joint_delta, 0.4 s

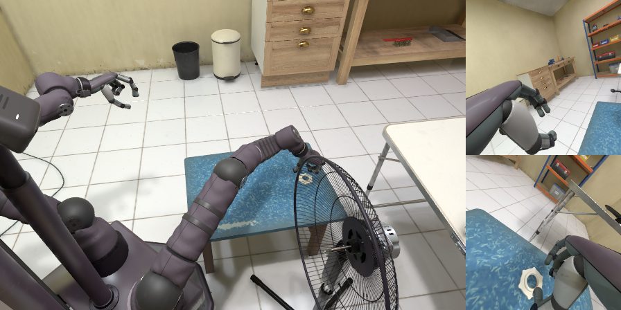R joints -13 62 -16 60 -49 46 80, 823 -244 443, 0 0 -100, 71 -71 0, 28, tips 15 11 122, 15 73 122, 7 35 80, -9 32 70, -22 32 63. L joints -25 -44 -11 133 -42 29 39, 428 300 811, 50 -30 -81, -87 -18 -47, 34, tips 15 -17 139, 24 -66 140, 6 -66 141, -9 -32 70, -22 -32 62. Torso joints 44. Camera -80 -558 1406, 57 45 -69, 61 -79 -2

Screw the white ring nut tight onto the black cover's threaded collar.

R506497511505486501507499t499500500i501499500m500500500r500500500l500500500 L500500499500500499499499t500500500i500500500m500500500r500500500l500500500 T483
